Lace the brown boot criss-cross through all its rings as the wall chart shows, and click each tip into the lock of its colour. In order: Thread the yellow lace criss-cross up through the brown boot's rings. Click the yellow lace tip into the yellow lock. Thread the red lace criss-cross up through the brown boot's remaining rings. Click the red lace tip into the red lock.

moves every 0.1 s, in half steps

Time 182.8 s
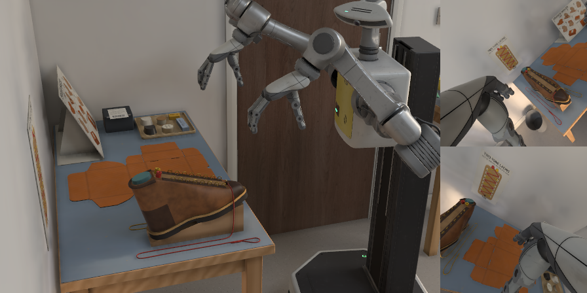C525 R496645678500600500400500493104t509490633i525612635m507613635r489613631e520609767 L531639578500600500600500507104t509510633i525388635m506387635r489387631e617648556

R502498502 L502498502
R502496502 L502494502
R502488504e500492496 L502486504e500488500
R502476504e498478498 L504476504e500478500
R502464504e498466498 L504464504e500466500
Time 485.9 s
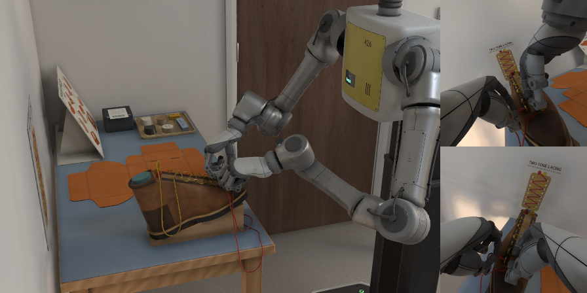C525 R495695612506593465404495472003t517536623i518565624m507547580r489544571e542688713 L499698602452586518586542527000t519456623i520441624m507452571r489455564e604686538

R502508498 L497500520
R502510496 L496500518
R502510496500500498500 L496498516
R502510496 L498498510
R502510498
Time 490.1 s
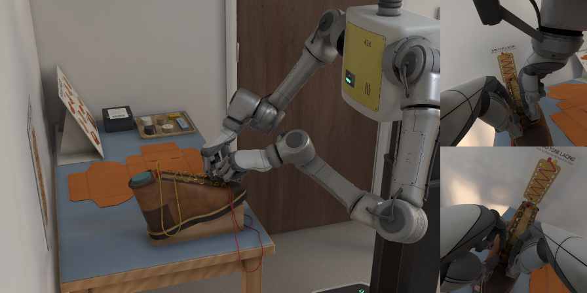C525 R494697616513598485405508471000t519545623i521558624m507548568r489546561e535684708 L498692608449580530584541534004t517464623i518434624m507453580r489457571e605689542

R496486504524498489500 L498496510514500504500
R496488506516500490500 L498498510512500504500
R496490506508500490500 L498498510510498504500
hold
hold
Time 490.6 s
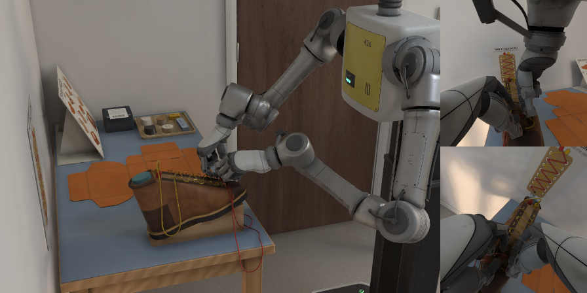C525 R493694617522598497406520472000t519545623i521558624m507548568r489546561e529680702 L497692611446576537583540539004t517464623i518434624m507453580r489457571e608691545

hold
L496508504
L492516510500498500500
L490518512
L492514510498498498500
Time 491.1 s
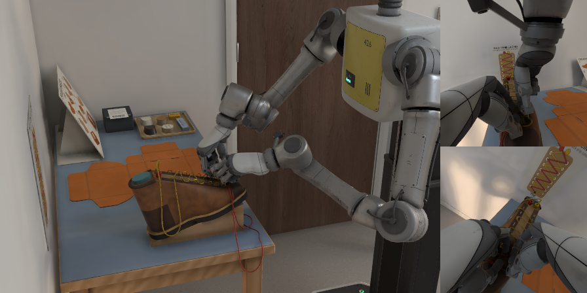C525 R493694617522598497406520472000t519545623i521558624m507548568r489546561e529680702 L496695612446576537583540540004t517464623i518434624m507453580r489457571e607692547

L496508506
hold
hold
L502498500
Lt500497500i500502500
Lt501494500i501505500
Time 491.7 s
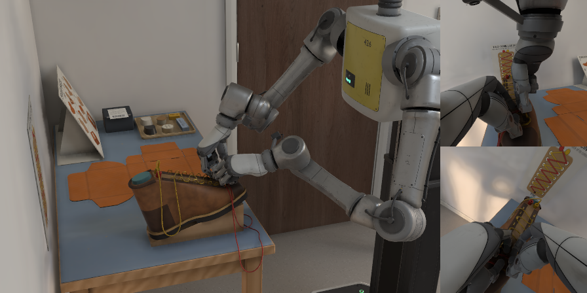C525 R493694617522598497406520472000t519545623i521558624m507548568r489546561e529680702 L495696613446576536583539540002t517463623i518435624m507453580r489457571e606692548

Li501505500
Lt501494500i501506500
Lt501494500i500505500
Li500505500
Lt500496498i500503498
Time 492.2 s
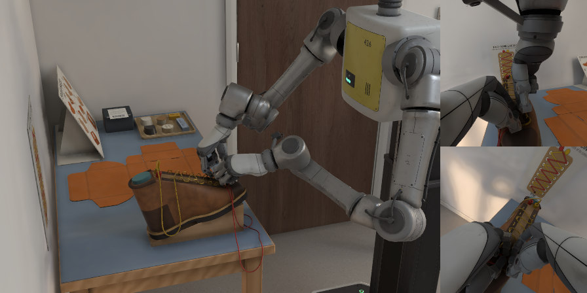C525 R493695617522598497406520472000t519545623i521558624m507548568r489546561e529680702 L495696613446576536583539540000t518457624i519441625m507453580r489457571e606692548

Lt500495497i501505496m500500498r500499498
Lt500495497m500500497r500500497
Rt501512494m500501499r500501500 Lt501493498i501506498m500500496r500500497
Lt501493498m500500497r500500497
Lt501493498m500500497
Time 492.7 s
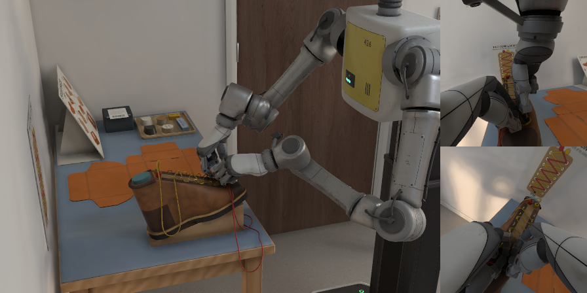C525 R493695617522598497406520472000t519545623i521558624m507549568r489547560e529680702 L495696613446576536583539540000t518456623i519443624m507453575r489456567e606692548

hold
Rt501509496i500492496
Rt500503499i500497499
Rt500499500i500501500 Lt501493497r500499499
Lt501492496i501506497m500499499r500499498
Rt500499500 Lt501491496i501507497m500499498
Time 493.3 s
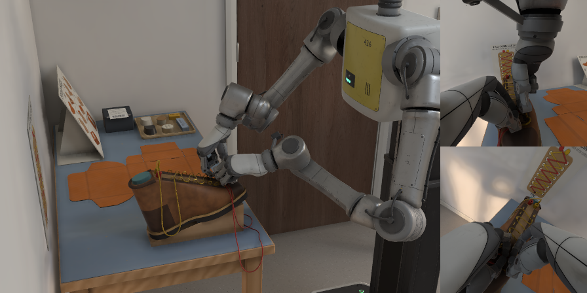C525 R493694617522598497406520472000t519544623i521559624m507549568r489547560e529680702 L495696613446576536583539540000t519456623i519442624m507453574r489455565e606692548

Rt500498500i500501500 Lt501490496i502508496m500499497r500499498
Rt499497500i500504500 Lt500493497i501505497m500500497r500499497
Rt499493499i500507499m500499504r500499503 Lt501494497i501504498
Rt499493499i499507499m500498507r500499506 Lt500494498r500500499
Ri498503500m500498508r500499506 Lt500494498
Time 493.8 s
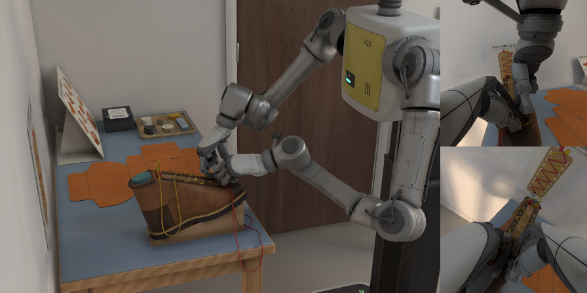C525 R493694617522598497406520472002t518538623i520565624m507547571r489546564e529680702 L495696613446576536583539540000t519455623i520442624m507452570r489454562e606692548

Rm500500507r500499506 Lt500494498
Rm500500505r500498505
Ri499499500
Rm500500502
R500496504r500500501
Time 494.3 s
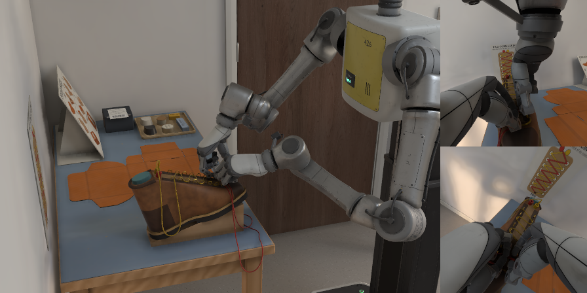C525 R493694617522598497406520472004t517536623i519564624m507547579r489543571e529680702 L495696613446576536583539540000t519455623i520442624m507452570r489455562e606692548

R496486504498502500500
R492476506494502502500t500501500i499501500
R492482510486502506500 L498498500496500498500
R492496512478502511500 L494498498490502494500e472486485
R490504516472502513500 L490498496484504490500
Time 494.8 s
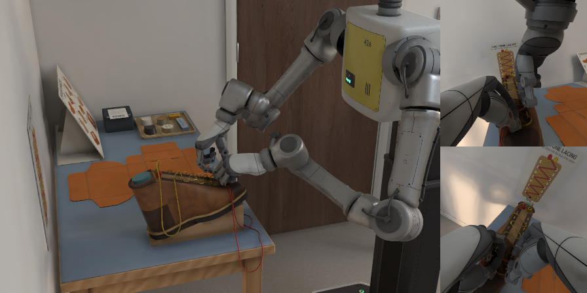C525 R491692619516598485405511472003t517536623i518565624m507547580r489544571e531681706 L494696612449579533584539537000t519455623i520442624m507452570r489455562e604691547

R488506516470502515500e536522559 L486498496482506486500
R490504516472502515500 L486498496482506486500
R490504514476502513500 L488496494482506486500
R494502510482502508500 L492496496486504490500
R498502506488500506500 L496496498490502494500i501506497
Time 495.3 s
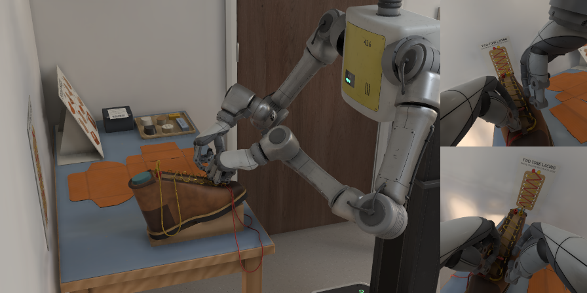C525 R487693621506594466404496472003t517536623i518565624m507547580r489544571e540686718 L491696610459588523590535528000t519455623i520442624m507452570r489455562e593686544

L498498500
L500498500498500498500
hold
hold
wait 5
L502498506502500502500
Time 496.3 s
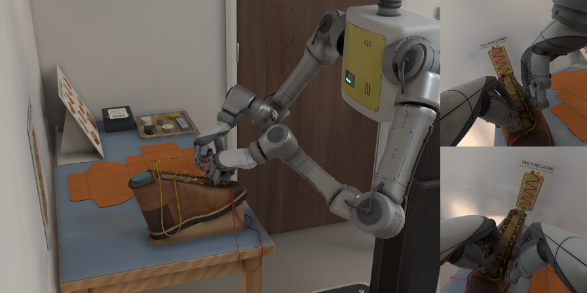C525 R487693621505593464404495472003t517536623i518565624m507547580r489544571e541687720 L491696610460589521590534527000t519455623i520442624m507452570r489455562e591685544

R502500500 L500500512
R502504498 L498500516502498502500
R504508496500502498500 L496498516
R504510496 L496498516
R502512496500500498500 L496498516e486498506
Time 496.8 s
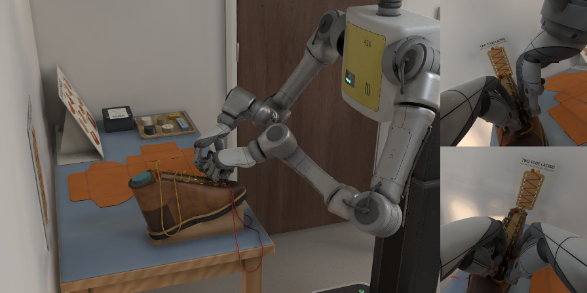C525 R488694620506593464404495473003t517536623i518565624m507547580r489544571e542687719 L490696613459588522589535528000t519455623i520442624m507452570r489455562e590687547

R502512496
R502510496
hold
R504502500i500501501
Ri500501501
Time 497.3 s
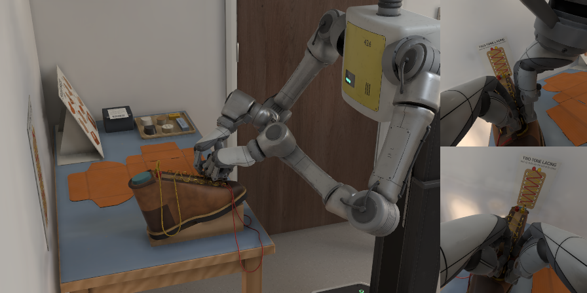C525 R488696620506593464404496472003t517536623i519565623m507547580r489544571e543688718 L489696615459588522589535528000t519455623i520442624m507452570r489455562e589686547

hold
R502502500502500498500t501502500i500499501
Rt501506500i500496501
Ri500496501
R502500500500500500500t501506500i500495501
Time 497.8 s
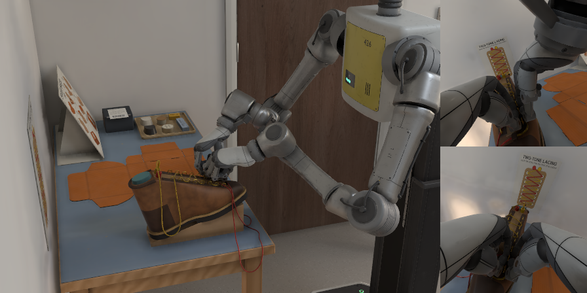C525 R488697620507593465404497473000t518540623i519562624m507547580r489544571e542688718 L489696615459588522589535528000t519455623i520442624m507452570r489455562e589686547

Rt501506500i501495500
Rt501506500i501495500
Rt500503499i500497499 L502498502
Rt501507497i501493497m500500498r500500498
Rm500500497r500500497
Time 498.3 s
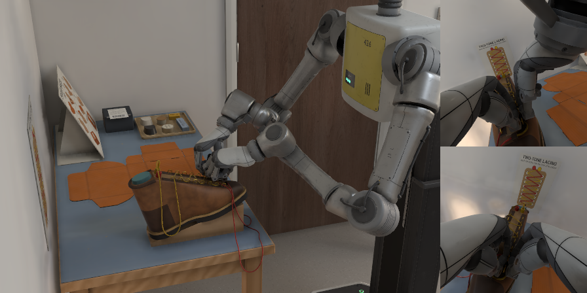C525 R488697620507593464404497473000t518544623i519558625m507547579r489544571e542688718 L489697615459588522589535528000t519455623i520442624m507452570r489455562e589686548

Rt501508497i501493497m500500496r500500497
Rt501509496i501492496m500500497r500500497 Lt501493497
Rt501510496m500500497r500500497 Lt501494497
Rt501510496i502491495m500500497r500500497 Lt501493497
Rt501511495i502490494m500500497r500501497 Lt501493497i501507497
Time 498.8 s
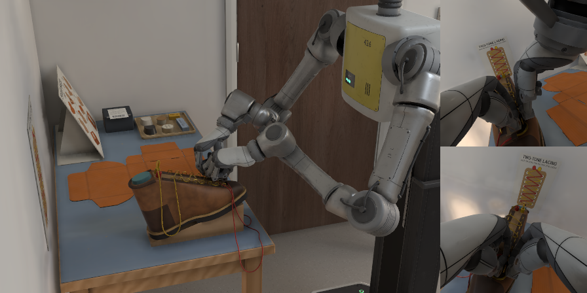C525 R488697620507593465404497473000t518544623i519558625m507547575r489544566e542688718 L489697615459588522589535528000t519455623i520442624m507452570r489455562e589686548

Rt501512495i502489494m500500497r500501497 Lt500497498i500503498m500500502r500500502
Rt501513495m500500497r500501497 Lt499503499i499497499m500500506r500501506
Lt499508499i499493499m500500507r500501506
Rt501510496i502491496m500501497r500501498 Lt499508499i499492500r500501506
Rt501509496i501492496 Lt499506500i499495501r500501504
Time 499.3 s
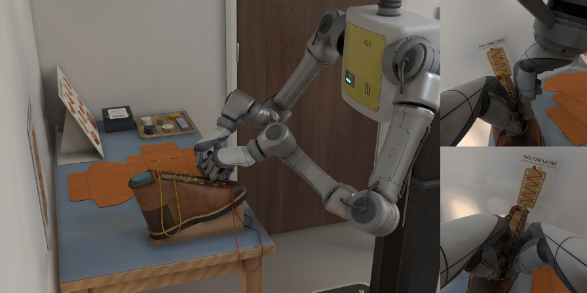C525 R488697620507593464404497473000t518544624i519558625m507547570r489545562e542688718 L489696615459588522589535528001t518462622i519436623m507452577r489456569e589686548

Rt501507497i501494497r500501499 Lm500500502
Rt501508496i501493496
Rt501508497m500500501r500500501 Lm500500502
Rt501507497i501494497
L504496498
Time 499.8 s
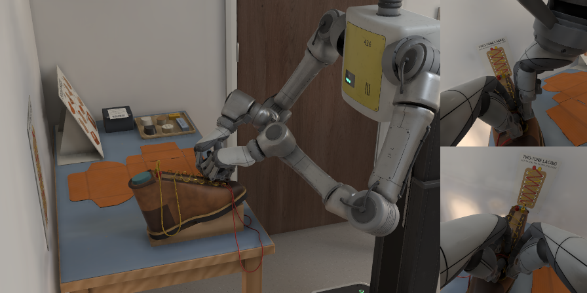C525 R488697620507593464404497473000t518544624i519558625m507548569r489546562e542688718 L489696615459588522589535528005t517464622i518434624m507453579r489457571e589686548

R502498502504502504500 L510482494
R500496508508502506500m500500501 L520468485502502498500
R498496516 L533462463508502490500
R497496524502500502500r500500501 L544464441514504482500e524470435
R495494532 L548468433517506480500e530462423
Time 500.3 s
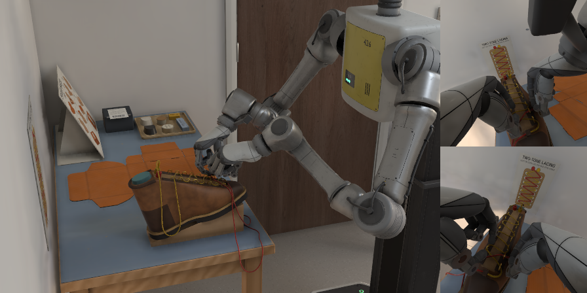C525 R487696623504595468404495473000t518544624i519558625m507548570r489546562e542687720 L496690608465590527592527529005t517464622i518434624m507453580r489457571e592683540

R493490538 L546472435517506480500e532458425
R491482546502500502500 L537478451514504484500
R487470556 L523484469508502488500
R486456568504500500500 L512492486
R482444578506500500500
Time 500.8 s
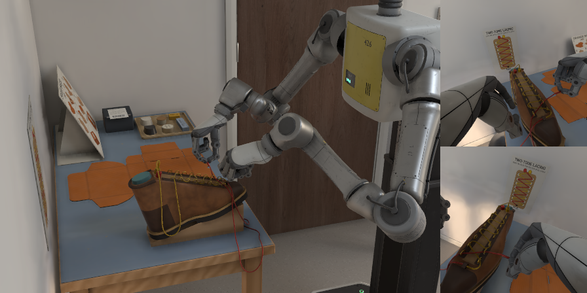C525 R484690636503595469404495473000t518544624i519558625m507548570r489546563e541684731 L504685597477590538595513528005t517464622i518434624m507453580r489457571e599676527

R480434585506500500500t501508497i501493497e472456561
R478432587506502500500t501509496i501492496r500500499e472450563 L502498502
R478430587508502500500t501510496i502491496m500500499r500500498
R480430587508500500500t501511495i502490495r500501498
R480430587506500500500t501512495i502489494m500501498
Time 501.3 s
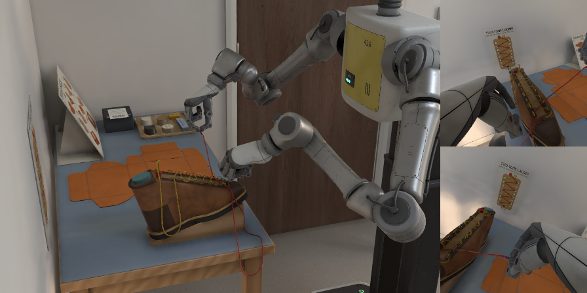C525 R479675657503597474404496474000t518544624i520557625m507548569r489546561e536671747 L504685597477590537595512528005t517464622i518434624m507453580r489457571e598676527

R480432587506500500500t501511495i501490494
R480432587508500500500t501510496i502491495
R478432587508500500500t501509496i502492496
R478430585508500500500t501508496i501493496
R480430585506500500500m500500501
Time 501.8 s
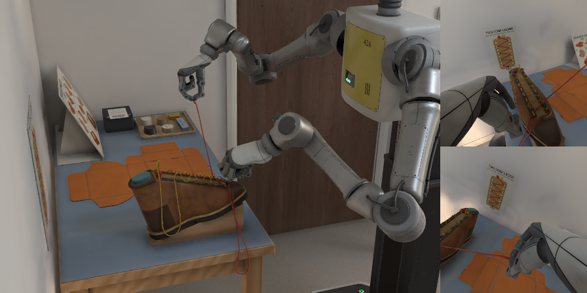C525 R472656682503598481404497474000t518544624i520557625m507549568r489547561e534656762 L504685597477590537595512528005t517464622i518434624m507453580r489457571e598676527

R480430585506502502500t501507497r500499501
R480432587508502502500t501508497m499499502
R480432587508500500500t501509496m499500501
R480432585508500500500t502510496i502491496r500500499
R480432585t501511495i502490495m500500499r500501499
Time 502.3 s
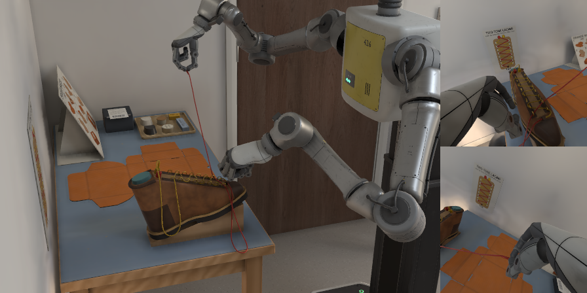C525 R466638705502599487403498474000t518544624i519557625m507548569r489546561e537640774 L504685597477590537595512528005t517464622i518434624m507453580r489457571e598676527

R480432585506502502500t501512495i502489494
R480430585508502502500t502513494i502488493e501448520
R482430584508500500500t502513494e498450516
R482430584508500500500t502513494
R480430583508502502500t502513494
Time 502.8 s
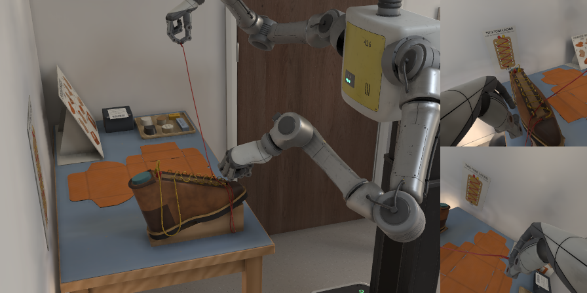C525 R461621729502600492403500474000t518544624i519557625m507548568r489547560e538627780 L504685597477590537595512528005t517464622i518434624m507453580r489457571e598676527

R480432585508502502500
R482432582508502502500
R484438574
R488448564504500502500
R489458552504500500500e504454506
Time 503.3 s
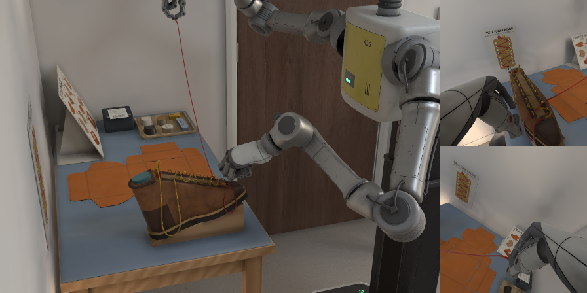C525 R455605750501600496403500475000t518544624i519557625m507548568r489547560e539614783 L504685597477590537595513528005t517464622i518434624m507453580r489457571e598676527

R491462544e510446510
R493464542e510456508
R493466542502500502500
R491466542
R491466542
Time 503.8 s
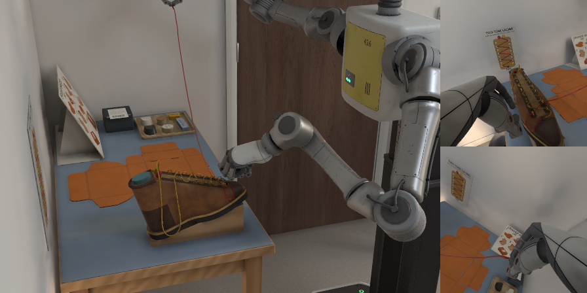C525 R452596762502600498403501475000t518544624i519557625m507548568r489547560e540603784 L504685597477590537595513528005t517464622i518434624m507453580r489457571e599676527

R491466542
R493466542
R495470536
R499476526
R500486514
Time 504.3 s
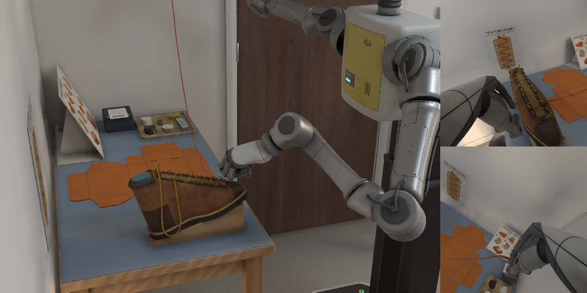C525 R450588772502600498403501475000t518544624i519557625m507548568r489547560e537596782 L504685597477590537595513528005t517464622i518434624m507453580r489457571e599676527

Rt502511495i502490494m500501499
Rt501508496i501493496
Rt501507497i501494497m500500501
Rr500499501
Rm500499502
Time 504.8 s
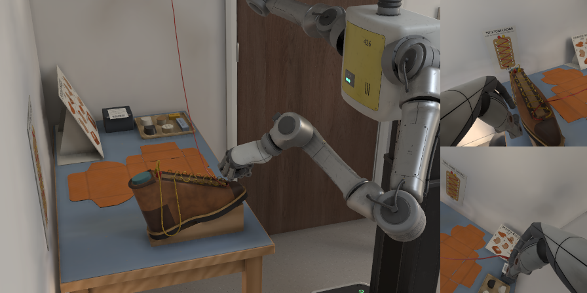C525 R449588773501600498403501475000t518544624i519557625m507548568r489546561e537596782 L504685597477590537595512528005t517464622i518434624m507453580r489457571e599676527

Rr500499502
R506496496 L504498496
hold
hold
R504498498
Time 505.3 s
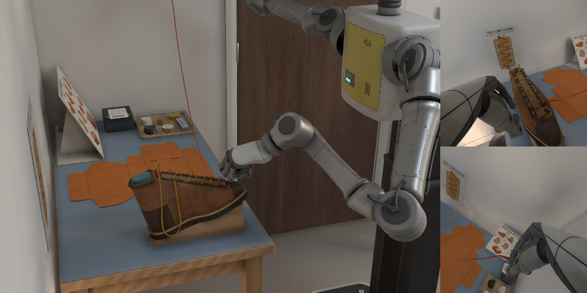C525 R450588773501600498403501475000t518544624i519557625m507548569r489546563e537596782 L504685597477590537595512528005t517464622i518434624m507453580r489457571e599676527

hold
Re488510492
Re469528481
Re453538469
Rt501508496i501493496e447540461
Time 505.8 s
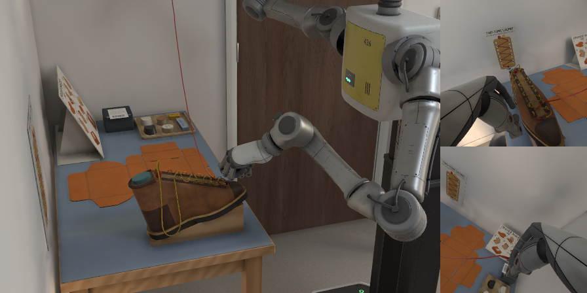C525 R450588773501600498403500475000t518544624i519557625m507548569r489546563e533600779 L504685597477590537595513528005t517464622i518434624m507453580r489457571e599676527

Rt502509496i502492495r500501499e447534459
Rt502511496i502491495m500501499r500501498
Rt502511495i502490494e482506484
Ri501491495
Rt501507497i500494497
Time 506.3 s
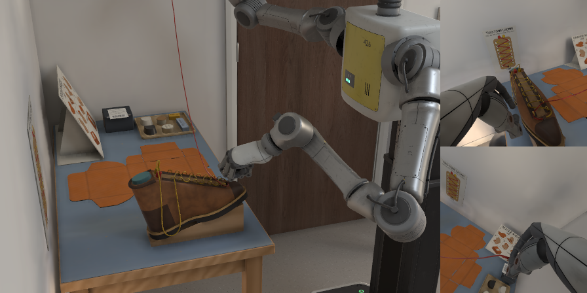C525 R450588773501600498403500475000t518544624i520557625m507549568r489546561e526605773 L504685597477590537595512528005t517464622i518434624m507453580r489457571e599676527

Ri501494497r500500501
Rm500499501
R506504488r500499501e504504504 L496500506500500502500
R509514474e514512512 L489498520498500506500
R513528456498500498500e529516523 L477496539494500512500
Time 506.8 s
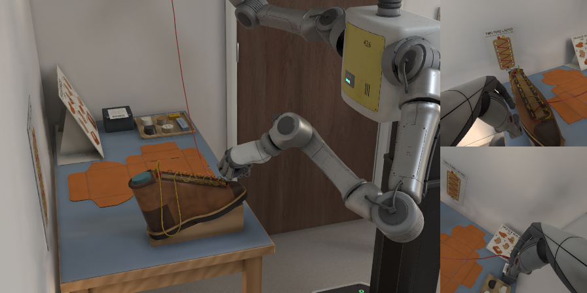C525 R450589770501600498403501475000t518544624i520557625m507548569r489546562e527606774 L503685599476590537595514528005t517464622i518434624m507453580r489457571e597677528

R518540437496500496500i501493497m500500501e543516533 L465496553490498516500
R522552423494500496500t501509496i501492496m500501500e551510539 L458496565489498520500
R522556413494500496500t502510496i502491495m500501499r500501499e553502537 L454496573489498524500
R524558409494500496500t502511495e537504525 L456496569489500522500
R526560407494500494500t502512495i502489494m500500499 L462498559491500520500
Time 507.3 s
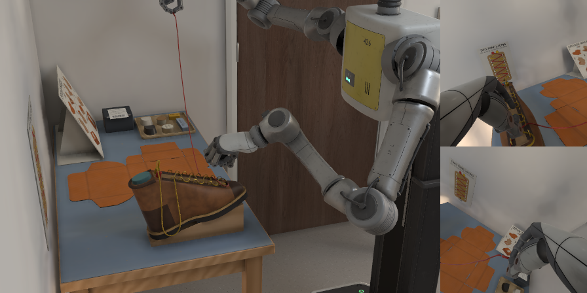C525 R454601753504600496403503475000t518544624i520557625m507549569r489546561e539608783 L492684614461588528591531527005t517464622i518434624m507453580r489457571e586683544

R524560407492500494500t502512494i501488493r500500499 L471498545492498516500
R522558409492500496500 L481498533496498512500
R524560409494500496500 L490498518498500506500
R524558409494500496500
R524558409494500494500
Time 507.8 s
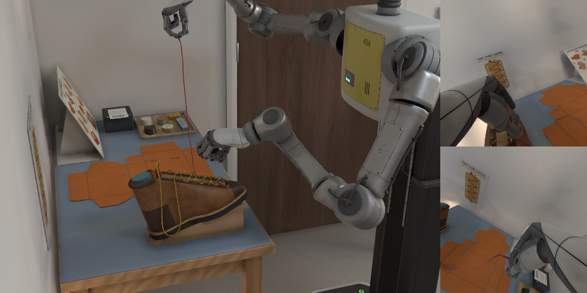C525 R460620727509599491403506475000t518544624i519557625m507548568r489546560e538619781 L485684623453585524587542525005t517464622i518434624m507453580r489457571e582685552

R524558411494500494500
R522560411
R522560411496500496500
R522558411494500496500
R524558411494500496500
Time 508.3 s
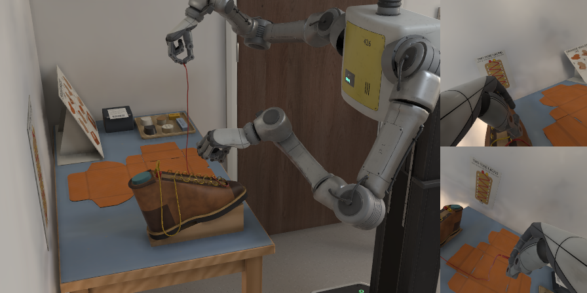C525 R465636703513598487404510475000t518544624i519557625m507548568r489546560e532629775 L485684623453585524587542525005t517464622i518434624m507453580r489457571e582685552

R524560411494500496500e473554457
R524560411496500494500e471556451
R522558409496500494500
R522558409494500496500
R524560411494500496500
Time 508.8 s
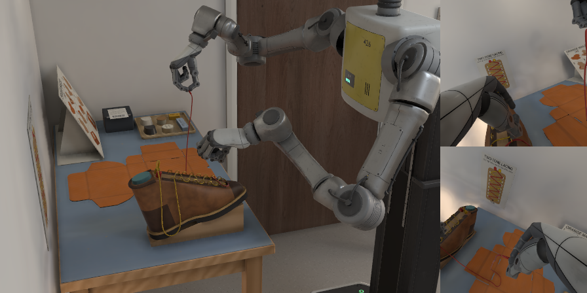C525 R469650682517597484404513475000t518544624i519557625m507548568r489546560e525642763 L485684623453585524587542525005t517464622i518434624m507453580r489457571e582685552

R524558411496500496500
R522558411496500496500
R522560411496500496500
R522560411494500496500
R524560411494500498500
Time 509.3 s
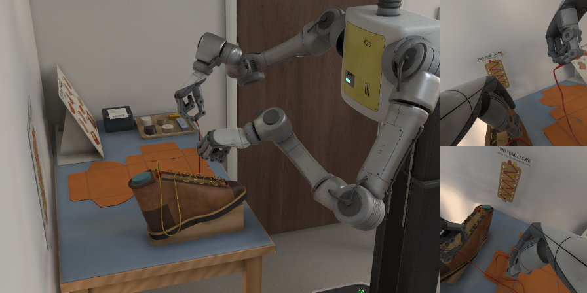C525 R475668656522595479405516474000t518544624i519557625m507548568r489546560e521655747 L485684623453585524587542525005t517464622i518434624m507453580r489457571e581685552

R524560411496500496500
R524558411496500496500
R520554417496500496500
R518550428496502498500
R517540444496502498500 L502498500
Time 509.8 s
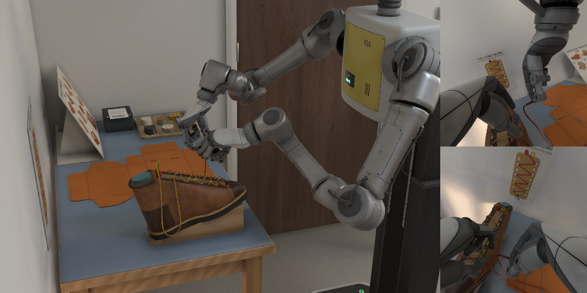C525 R480683634525594476405519474000t518544624i519557625m507548568r489546560e521666730 L485684623453585524587542525005t517464622i518434624m507453580r489457571e581685552

R513528462
R507514478498500500500
Rt502510496i502492496
Rt502507497i501494497
Rm500500501r500500501
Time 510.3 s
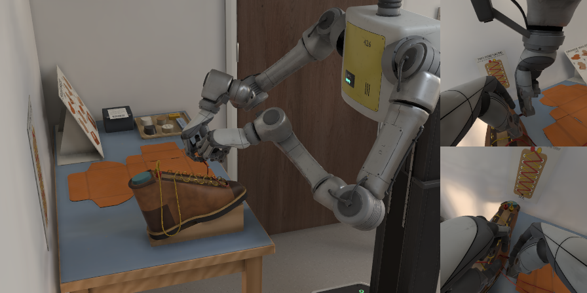C525 R482687628526593475405519474000t519544624i520557625m507548568r489546560e522669726 L485684623453585524587542525005t517464622i518434624m507453580r489457571e581685552

hold
Rm500500502r500499502
hold
R500500502
hold
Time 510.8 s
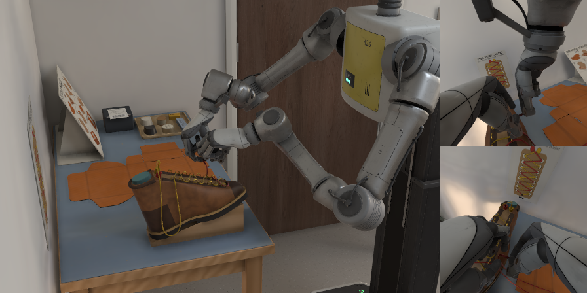C525 R481688629526593475405519474000t518544624i519557625m507548570r489545562e522669726 L485684623453585524587542525005t517464622i518434624m507453580r489457571e581685552

R502498502
hold
hold
L498508502502500502500
L494518504504500502500e504502500
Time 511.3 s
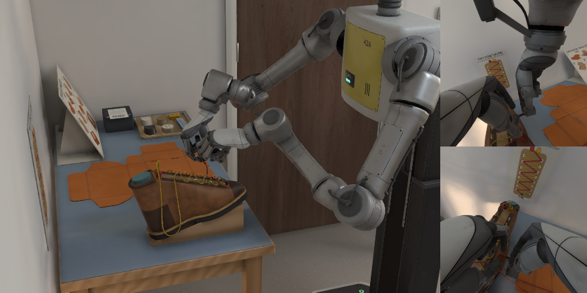C525 R481688629526593475405519474000t518544624i519557625m507548570r489545562e522669726 L485684623452585524587542525005t517464622i518434624m507453580r489457571e582685552

L492522504504500502500
L494518504504500502500
L498510504504500502500
hold
hold
